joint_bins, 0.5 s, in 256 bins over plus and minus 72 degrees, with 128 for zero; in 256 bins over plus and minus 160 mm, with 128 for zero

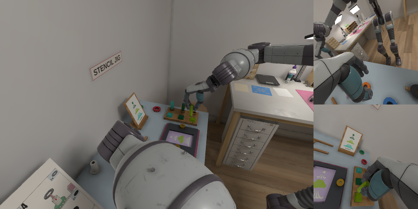R joints 73 66 -63 129 35 -92 88, 610 -324 125, 0 -1 -100, 86 -51 0, 9, tips 22 42 153, 34 73 154, 9 71 154. L joints 106 33 -96 77 124 -85 -101, 709 112 122, 0 0 -100, 76 64 0, 51, tips 21 -23 153, 34 -93 155, 9 -94 154. Torso joints 485. Base. Camera 694 403 625, 13 -81 -57, -99 -16 1

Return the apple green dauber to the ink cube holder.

120 144 127 128 127 145 127 0 128 128 128 128 128 128 128 128 128 128 128 128 128 128 128 128 108 128 128 128 128 128 128 128 128 128 128 128 128 128
